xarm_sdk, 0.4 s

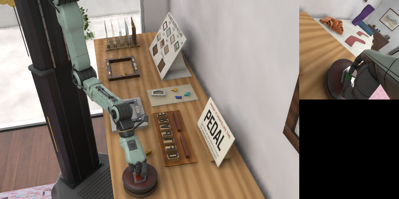R 585 -142 911, 1 0 -100, 86 -51 1, 11, tips 24 35 129, 24 76 131, 8 54 76, -14 52 67. Base. Camera 1246 -785 1979, -54 59 -60, 76 65 -4
arm.set_servo_cartesian([584.9, -142.1, 910.9, 179.6, -0.2, 59.5])
arm.set_gripper_position(82)
arm.move_thumb(23.5, 34.9, 128.8)
arm.move_index(23.7, 76.4, 131.1)
arm.move_middle(8.1, 53.8, 75.7)
arm.move_ring(-14.2, 51.9, 67.3)
base.move(0.0, 0.0, 0.0)

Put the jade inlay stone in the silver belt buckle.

arm.set_servo_cartesian([585.2, -140.1, 907.8, 175.1, 0.0, 59.5])
arm.set_gripper_position(0)
arm.move_thumb(23.2, 41.0, 126.3)
arm.move_index(24.2, 71.1, 128.6)
arm.move_ring(-13.8, 51.3, 67.5)
base.move(0.2, 0.0, 0.0)
